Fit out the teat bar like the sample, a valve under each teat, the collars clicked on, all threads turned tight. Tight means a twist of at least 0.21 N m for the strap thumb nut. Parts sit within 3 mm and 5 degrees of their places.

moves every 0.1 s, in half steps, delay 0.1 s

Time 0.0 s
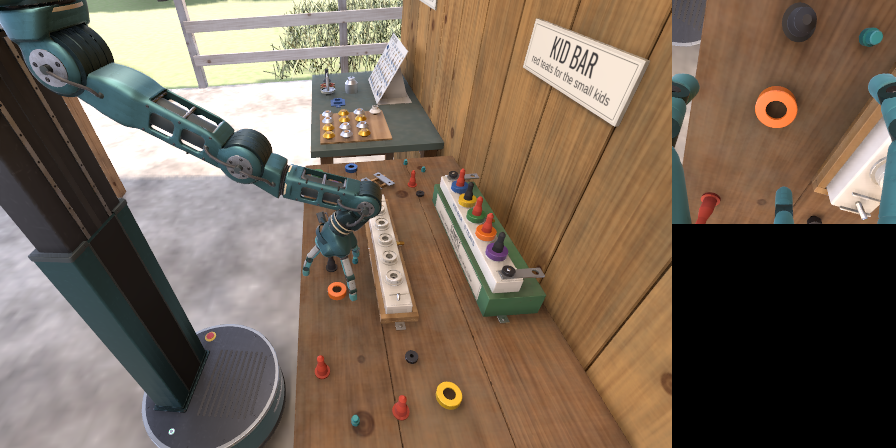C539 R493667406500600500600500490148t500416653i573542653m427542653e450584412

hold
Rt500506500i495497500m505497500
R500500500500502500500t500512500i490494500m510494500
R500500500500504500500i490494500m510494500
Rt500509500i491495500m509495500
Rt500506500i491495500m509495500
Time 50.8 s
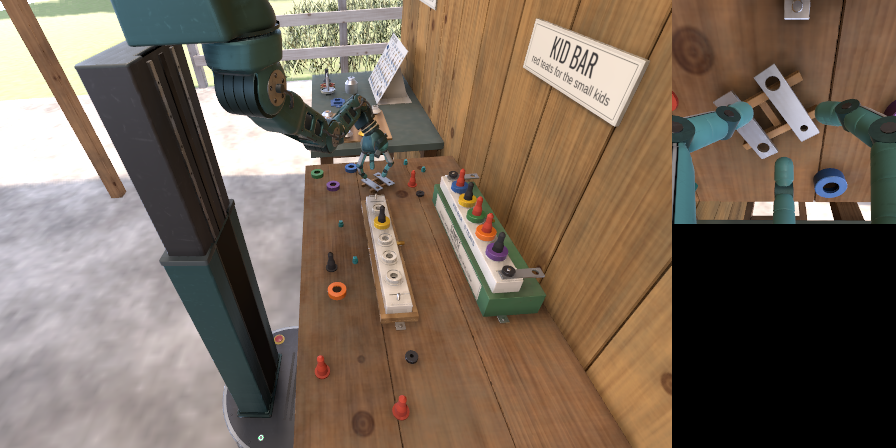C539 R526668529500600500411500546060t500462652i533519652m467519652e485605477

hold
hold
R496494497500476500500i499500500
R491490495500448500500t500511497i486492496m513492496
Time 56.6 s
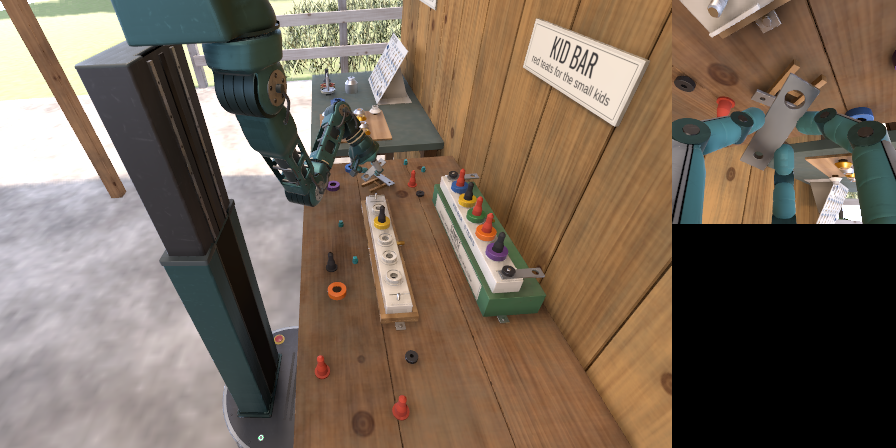C539 R523656514531582548452469582030t500473653i518510651m481511651e472630445

R508502476559570524500i498492498m502494499
R510500475557568530500i498492498m502493498
R510500475555564535500i498492498m502493498
R509500478552562541500t500512496i498492498m502493498
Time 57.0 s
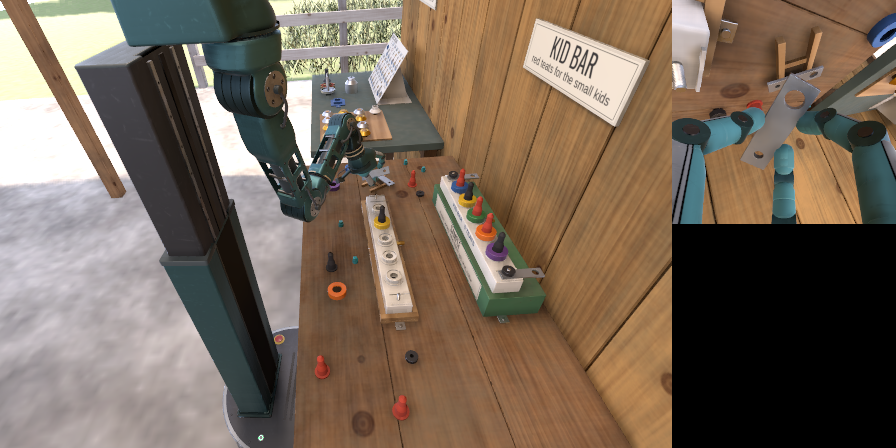C539 R525656508543566561506430571030t500473653i518510651m481511651e470633435

R509500478545560547500i498492498m501493498
R510500479539560552500i498492498m501493498
R510500479534560555500i498492498m501493498
R510498479528560557500i498493498m501493498
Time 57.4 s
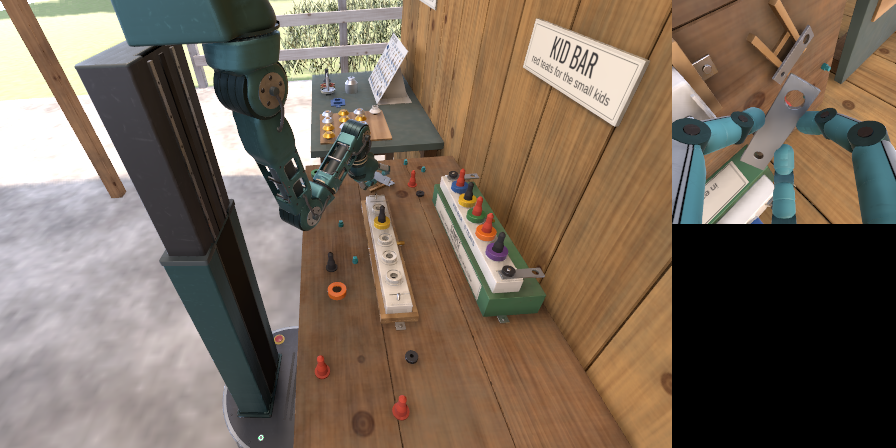C539 R528656504548564560560426532030t500473653i518510651m481511651e471634430

R510498479524562562500i497493497m501493498
R512498479518566563500i497493497m501493498
R512496479513568563500i497493498m501493499
R510498479508572561500t500512495i498493498m501493498
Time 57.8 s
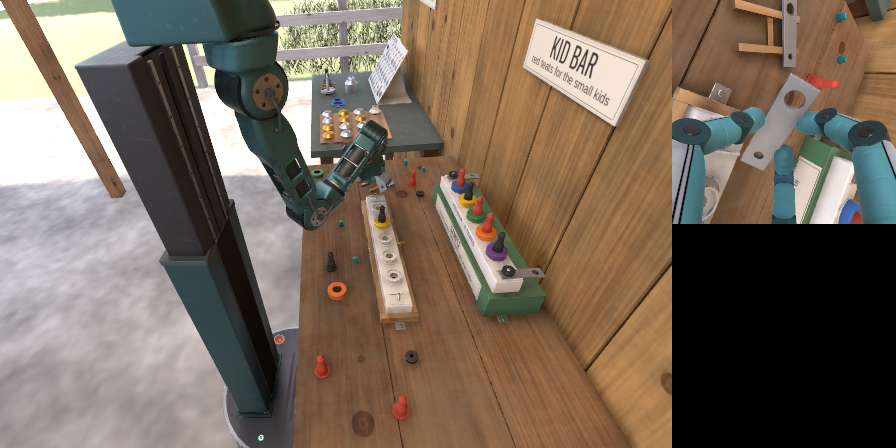C539 R530655499541578547591462484030t500473653i518510651m481511651e477633431

R511498481503576561500i498493498m501493498
R511498481501578555500i497493498m502493498
R512498479497580553500i497493498m501493499
R510498479496584546500i497493498m501493499
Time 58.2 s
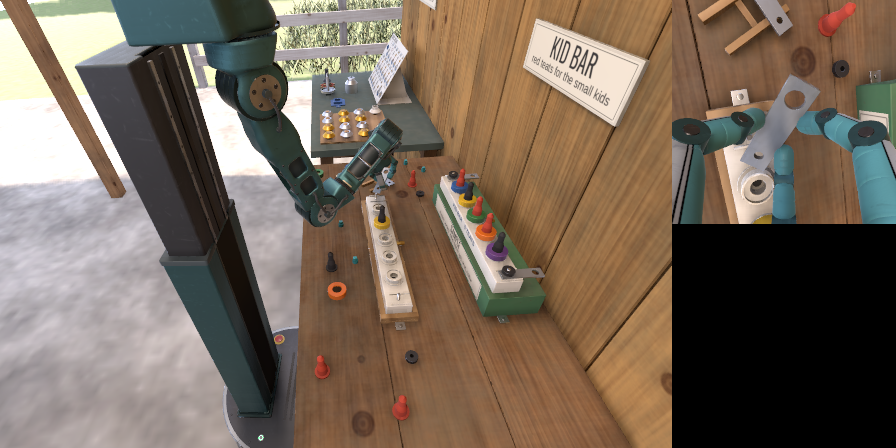C539 R532655494526593527574499432030t500473652i518510651m481511651e482631432

R509500482495586540500i497493498m501493499
R506502486494580534500i497493498m502493498
R505506488494570528500i497493498m502493498
R504520494490552521500i497493498m502493498
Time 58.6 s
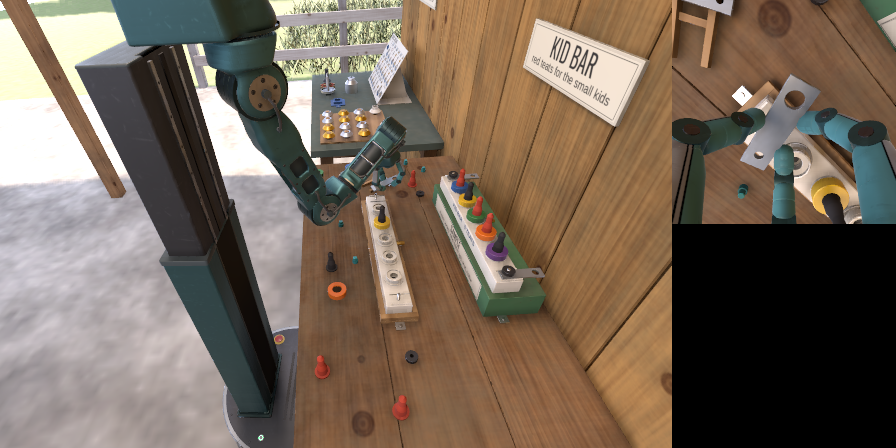C539 R533656490511599512521509403030t500473652i518511651m481511651e483631432

R502532499487534518500i497493498m501493499
R501530502487518515500i497493498m501493499
R500522500490506512500i497493498m501493499
R500512500494500505500i497493498m502493498
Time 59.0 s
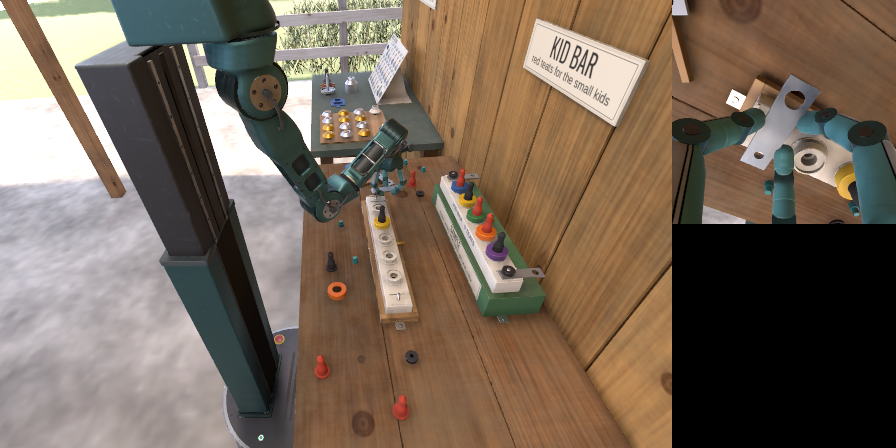C539 R534663490501600501504501400030t500473652i518511651m481511652e485630435

Ri497493498m502493498
Ri497493498m502493498
Ri497493498m501493498
Ri497493498m501493498
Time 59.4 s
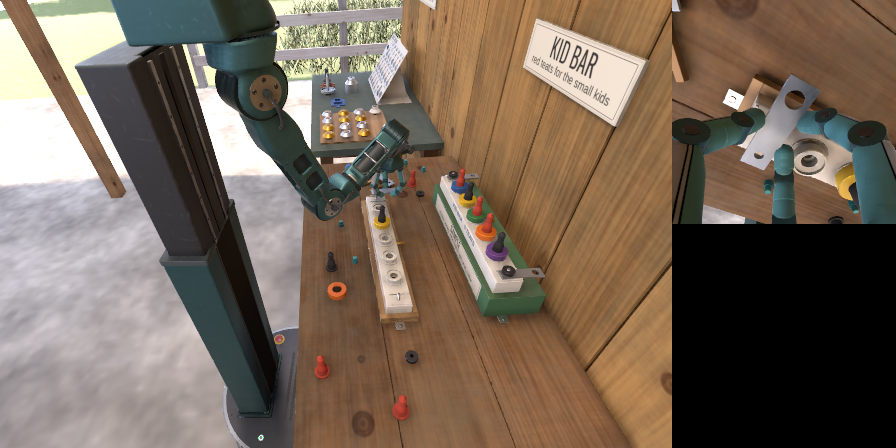C539 R533663490500600500504500400030t500473652i518511652m481511651e485630435

R500502504500502500500i497493498m501493498
R500502509i497493497m501493498
R501502506500502500500i497493497m501493498
R501502502i497493498m501493499
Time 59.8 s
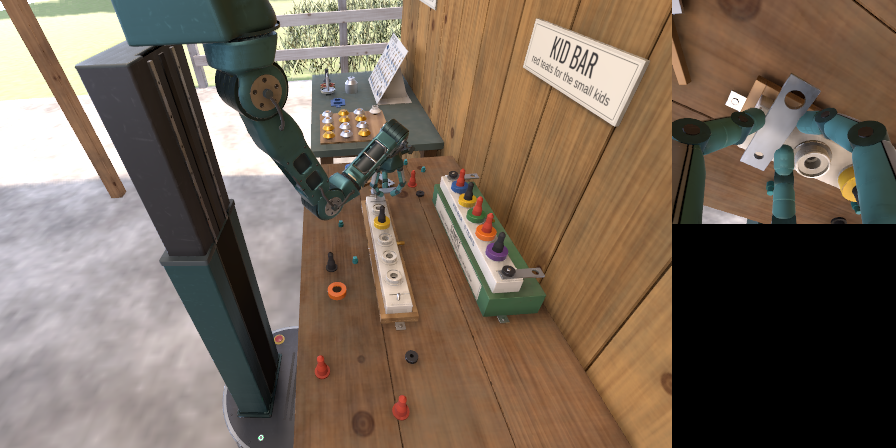C539 R534664491500600500503500400030t500473652i518510651m481511651e485630436

R500502500i497493498m501493499
R499502498i497493498m501493498
Ri497493498m502493498
R500500500i497493498m502493498
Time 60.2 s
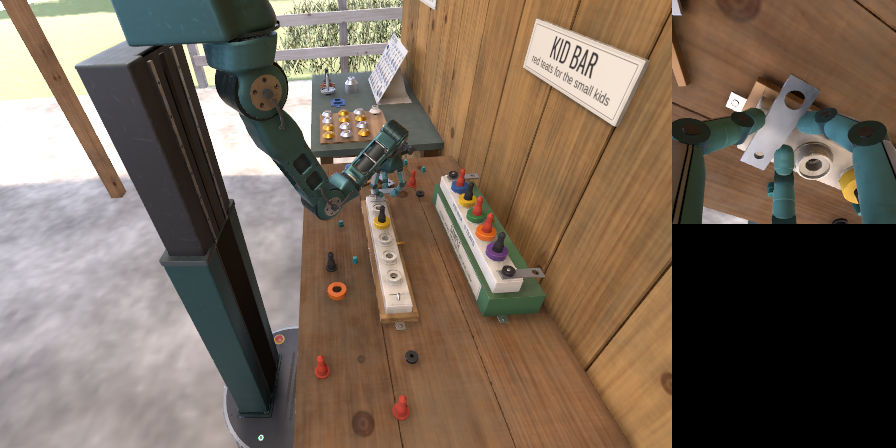C539 R533664491500600500503500400030t500473652i518511651m481511651e485630436

Ri497493498m501493499
Ri497493498m501493499
Ri497493498m501493499
R503502501i497493498m502493498
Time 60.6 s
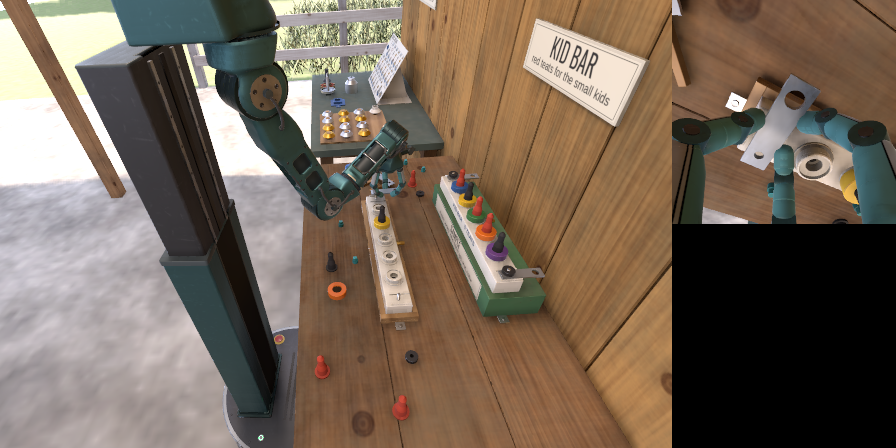C539 R533664491500600500503500400030t500473652i518511651m481511652e485630436

R504504503i497493498m502493498
R504504503i497493498m502493498
R501504502i497493497m501493498
R498502501i497493497m501493498
